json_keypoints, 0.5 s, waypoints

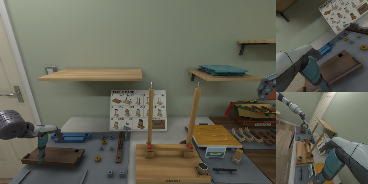R 645 -510 1207, 12 17 -98, 55 81 21, 100, tips 21 -2 153, 34 118 155, 10 118 155. L 754 442 896, 0 1 -100, -100 9 0, 114, tips 21 9 153, 33 -125 155, 9 -125 154. Base. Head 0 20. Camera 242 0 1388, 94 0 -34, 0 -100 0
{"right": {"points": [631.7, -530.8, 1324.3, 612.3, -558.2, 1194.4, 678.7, -461.7, 1219.4], "thumb": [21.1, -2.1, 153.4], "index": [33.9, 118.0, 155.2], "middle": [9.6, 118.1, 154.9]}, "left": {"points": [753.2, 441.1, 1016.2, 687.1, 447.7, 895.9, 820.2, 435.7, 896.4], "thumb": [21.2, 9.0, 153.3], "index": [33.2, -124.9, 154.5], "middle": [9.1, -125.0, 154.1]}, "base": [0.0, 0.0, 0.000], "head": [0.001, 0.350]}

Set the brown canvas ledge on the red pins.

{"right": {"points": [631.6, -530.9, 1324.3, 612.2, -558.3, 1194.4, 678.6, -461.9, 1219.4], "thumb": [21.2, -2.1, 153.4], "index": [33.8, 118.2, 155.2], "middle": [9.5, 118.2, 154.9]}, "left": {"points": [753.7, 436.8, 971.0, 686.8, 442.4, 851.3, 819.6, 432.3, 850.8], "thumb": [21.3, 9.1, 152.7], "index": [33.3, -124.5, 154.7], "middle": [9.1, -125.3, 154.0]}, "head": [-0.002, 0.351]}
